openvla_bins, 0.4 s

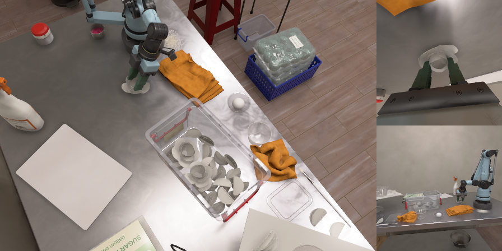R -181 -150 1053, -43 59 68, 49 78 -37, 40. Camera 922, 2 -44 -90

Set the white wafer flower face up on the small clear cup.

129 127 124 128 128 127 99
